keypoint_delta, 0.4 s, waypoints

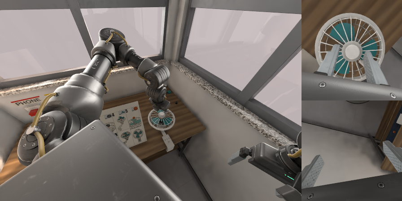R 312 374 56, 0 100 0, -77 0 64, 110. L 70 490 415, 22 93 28, 79 0 -61, 44. Base. Head 40 45. Camera 710, 0 70 71, 100 0 0

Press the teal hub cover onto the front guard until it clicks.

R500500500 L479481563510488540477487525 B500500500
